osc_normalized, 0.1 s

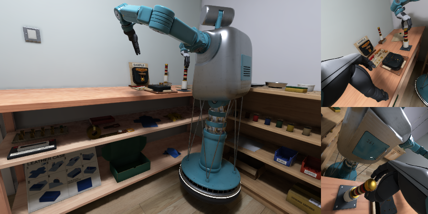R 382 -78 1040, 0 1 -100, -79 62 0, 42, tips 15 18 124, 24 75 125, 7 75 126. L 356 450 1102, -19 -28 -94, -82 58 0, 81, tips 15 1 124, 21 -95 126, 5 -95 125. Base. Camera -459 1005 996, 70 -67 -24, -68 -73 5

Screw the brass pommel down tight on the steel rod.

[-0.001, -0.002, -0.005, 0.003, 0.003, 0.310, 0.11, 0.000, 0.000, 0.000, 0.000, 0.000, 0.000, 0.000, 0.000, 0.000, 0.000, 0.000, 0.000, 0.000, 0.000, 0.000, -0.68, 0.000, 0.000, 0.000, 0.000, 0.000, 0.000, 0.000, 0.000, 0.000, 0.000, 0.000, 0.000]
